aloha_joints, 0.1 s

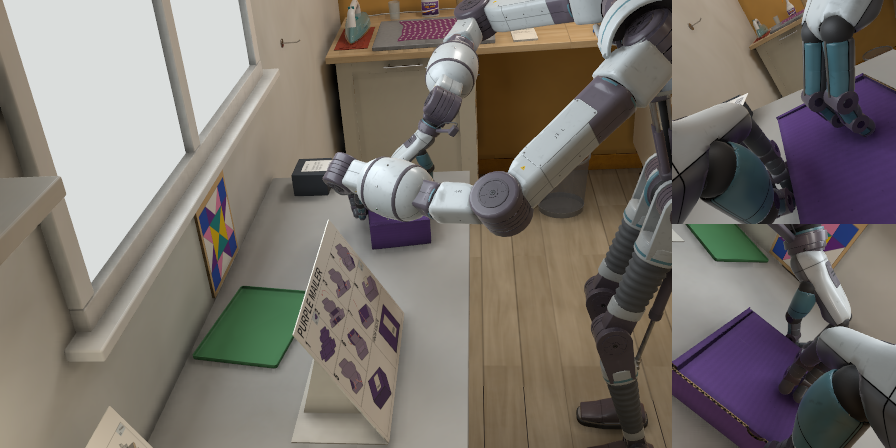R joints 87 38 -102 116 37 -65 75, 591 -10 916, -6 -2 -100, 95 29 -7, 57, tips 21 20 153, 30 98 155, 6 98 154. L joints 60 28 -54 73 91 -63 -51, 735 35 877, -6 -18 -98, -22 96 -16, 0, tips 21 -49 153, 30 -64 155, 6 -63 154. Torso joints 550. Base. Camera 397 1988 1941, 18 -86 -48, -98 -15 -11
[1.044, 0.489, -0.946, 1.283, 1.586, -1.096, -0.898, 0.00, 0.021, -0.049, 0.153, 0.030, -0.064, 0.155, 0.006, -0.063, 0.154, 1.513, 0.664, -1.773, 2.024, 0.654, -1.135, 1.313, 0.48, 0.021, 0.020, 0.153, 0.030, 0.098, 0.155, 0.006, 0.098, 0.154, 0.550, 0.000, 0.000, 0.000]

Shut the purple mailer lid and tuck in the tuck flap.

[1.045, 0.490, -0.946, 1.285, 1.585, -1.096, -0.898, 0.00, 0.021, -0.052, 0.152, 0.030, -0.061, 0.153, 0.006, -0.062, 0.153, 1.513, 0.662, -1.774, 2.022, 0.659, -1.137, 1.311, 0.50, 0.021, 0.018, 0.153, 0.031, 0.098, 0.155, 0.006, 0.099, 0.154, 0.549, 0.000, 0.000, 0.000]
